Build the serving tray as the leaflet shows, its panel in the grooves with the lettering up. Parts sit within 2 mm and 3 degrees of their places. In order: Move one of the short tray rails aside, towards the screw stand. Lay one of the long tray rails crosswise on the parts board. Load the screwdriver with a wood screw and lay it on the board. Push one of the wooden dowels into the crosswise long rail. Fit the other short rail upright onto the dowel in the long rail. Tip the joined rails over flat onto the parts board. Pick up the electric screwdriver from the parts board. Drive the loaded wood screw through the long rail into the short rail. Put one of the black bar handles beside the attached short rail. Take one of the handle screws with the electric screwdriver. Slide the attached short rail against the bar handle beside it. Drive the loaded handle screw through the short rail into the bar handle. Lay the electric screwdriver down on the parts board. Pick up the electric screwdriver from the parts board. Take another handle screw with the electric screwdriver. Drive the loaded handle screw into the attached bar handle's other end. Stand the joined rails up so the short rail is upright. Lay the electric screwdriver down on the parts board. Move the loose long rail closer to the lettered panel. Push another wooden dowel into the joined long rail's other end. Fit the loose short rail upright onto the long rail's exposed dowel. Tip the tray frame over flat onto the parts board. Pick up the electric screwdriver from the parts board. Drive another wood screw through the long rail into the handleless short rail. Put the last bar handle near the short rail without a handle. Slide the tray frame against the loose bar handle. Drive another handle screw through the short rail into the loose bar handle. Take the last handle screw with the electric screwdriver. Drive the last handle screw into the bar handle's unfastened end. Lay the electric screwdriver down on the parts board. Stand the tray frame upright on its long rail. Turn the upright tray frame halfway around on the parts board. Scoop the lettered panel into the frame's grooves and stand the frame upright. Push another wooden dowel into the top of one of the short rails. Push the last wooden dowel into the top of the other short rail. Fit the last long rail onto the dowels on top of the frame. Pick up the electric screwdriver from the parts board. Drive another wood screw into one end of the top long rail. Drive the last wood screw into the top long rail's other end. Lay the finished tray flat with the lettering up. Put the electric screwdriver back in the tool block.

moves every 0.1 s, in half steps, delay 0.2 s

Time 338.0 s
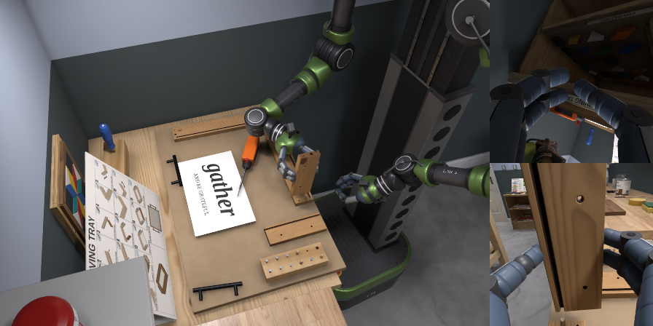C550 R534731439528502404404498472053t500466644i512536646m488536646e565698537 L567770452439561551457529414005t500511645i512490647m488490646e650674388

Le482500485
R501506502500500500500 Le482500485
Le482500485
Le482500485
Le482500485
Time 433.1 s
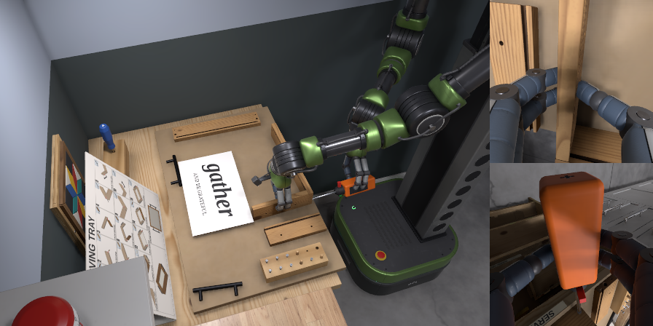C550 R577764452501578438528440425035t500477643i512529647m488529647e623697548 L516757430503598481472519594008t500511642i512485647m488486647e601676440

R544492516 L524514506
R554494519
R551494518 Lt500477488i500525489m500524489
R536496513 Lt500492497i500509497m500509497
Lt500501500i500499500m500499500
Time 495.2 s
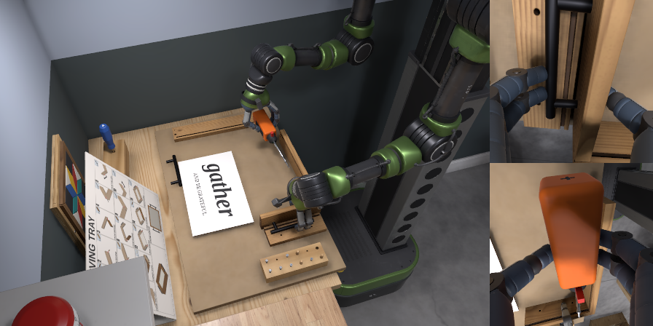C550 R507738492526596494591478535035t500477643i512528647m488529647e582698544 L528760419500600499470501595045t500531645i512469646m488469646e612698438

R555518423502498489500
R532518410505496485500
R505524420505498490500
R489534440504502494500
R489546468
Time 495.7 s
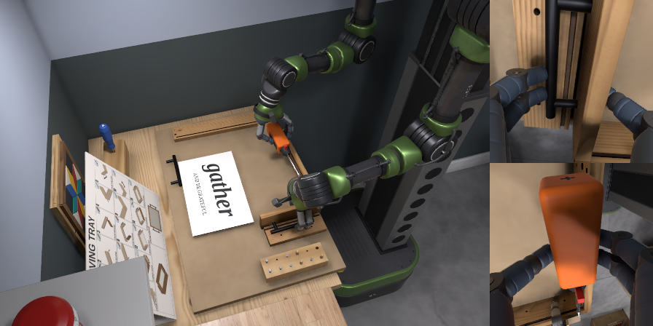C550 R517743477531595496590472534035t500477643i512528647m488529647e578698542 L528760419500600499470501595045t500531645i512469646m488469646e612698438

R493552486
R499558496
R500556500
R501550497
R502538495
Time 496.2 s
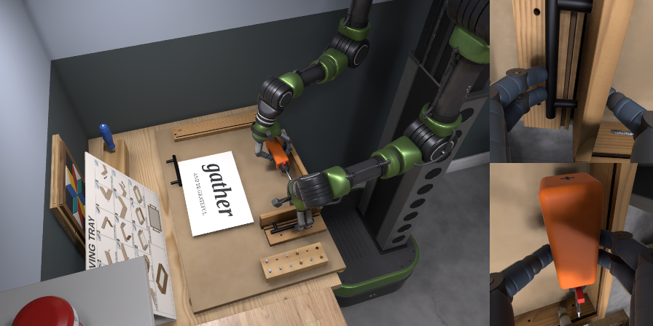C550 R515753472532595497590470532035t500476643i512528647m488529647e576698539 L528760419500600499470501595045t500531645i512469646m488469646e612698438

R502524495
hold
hold
hold
hold
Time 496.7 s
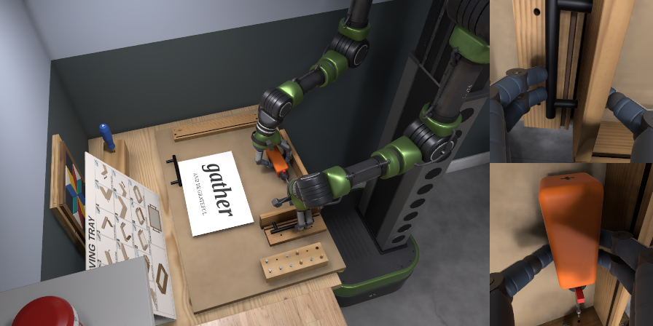C550 R516759472532595497590471533035t500476643i512528647m488529647e576698539 L528760419500600499470501595045t500531645i512469646m488469646e612698438

hold
hold
hold
hold
R504496492497502499500
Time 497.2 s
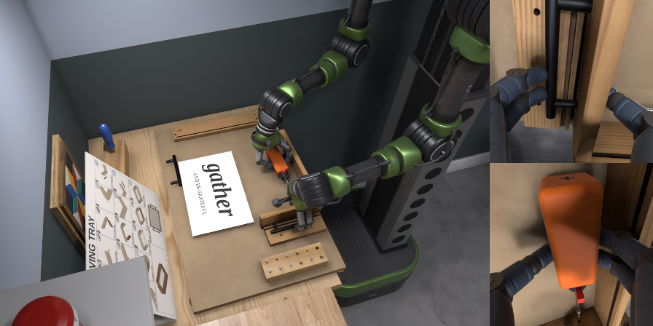C550 R516759472532595497590471533035t500476643i512528647m488529647e576698539 L528760419500600499470501595045t500531645i512469646m488469646e612698438

R504494488
R504494488497502499500
hold
hold
hold
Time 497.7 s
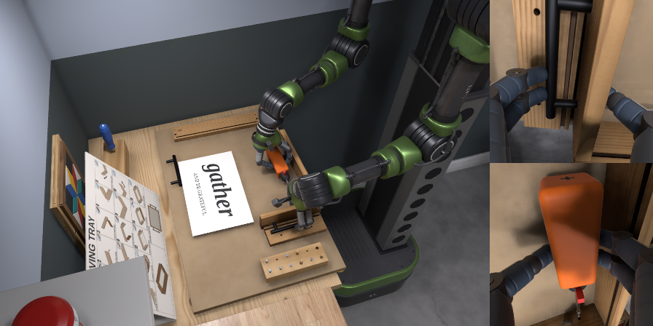C550 R516759470532594495590471532035t500476643i512528647m488529647e575698539 L528760419500600499470501595045t500531645i512469646m488469646e612698438

hold
hold
hold
hold
hold
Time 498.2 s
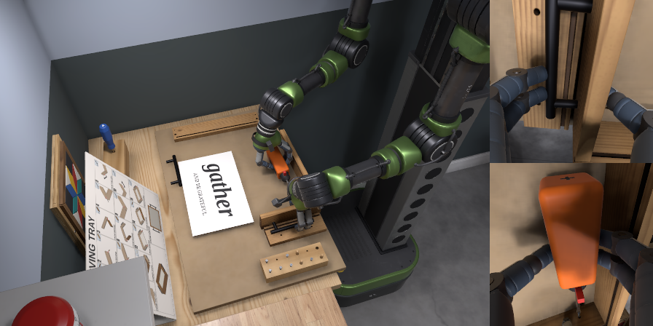C550 R516759470533594495590471532035t500476643i512528647m488529647e575698539 L528760419500600499470501595045t500531645i512469646m488469646e612698438

hold
R502498499
R503498497
R504498494
R503496490
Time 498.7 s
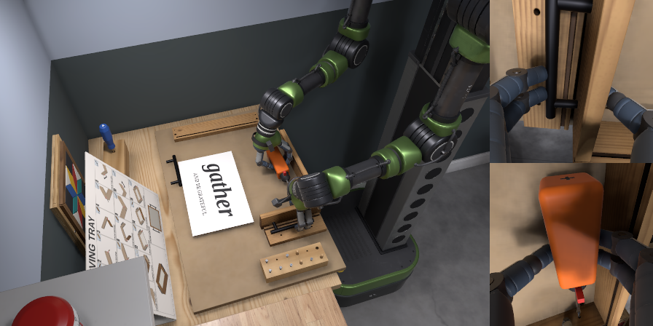C550 R516759470533594495590471532035t500476643i512528647m488529647e575698539 L528760419500600499470501595045t500531645i512469646m488469646e612698438

R503496490
R502496489 Li500525492
R505498490
R504498488
R504498488
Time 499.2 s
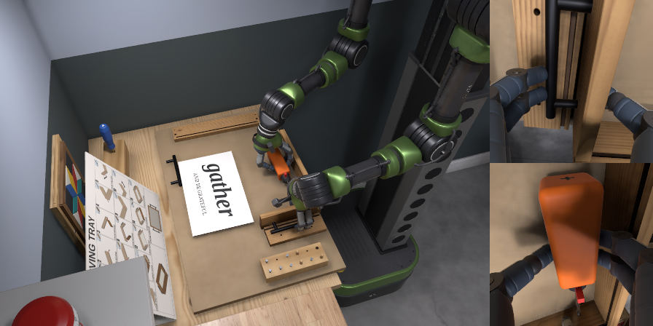C550 R517759468533594495590471532035t500476643i512528647m488529647e575698538 L528760419500600499470501595045t500531645i512469646m488469646e612698438

R504496488 Li500525493
R504496488
R504496488
R504498488
R504498486
